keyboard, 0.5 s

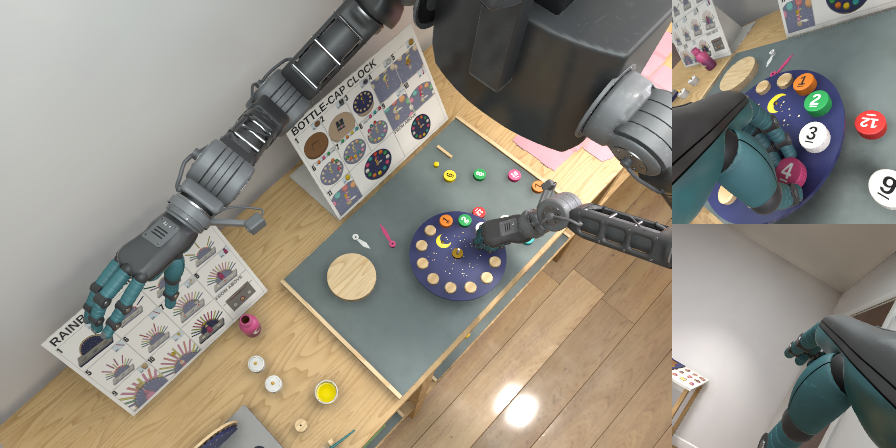R -329 790 232, -40 67 -62, -44 -74 -52, 96, tips 15 -12 123, 21 106 124, 4 106 125, -13 107 122. L 270 1382 562, 0 100 0, 100 0 1, 24, tips 15 -25 124, 24 -64 125, 5 -64 125, -10 -43 56. Base. Camera 1439, -7 91 41, 100 8 0

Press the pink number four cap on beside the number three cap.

L> r8 w1 x15
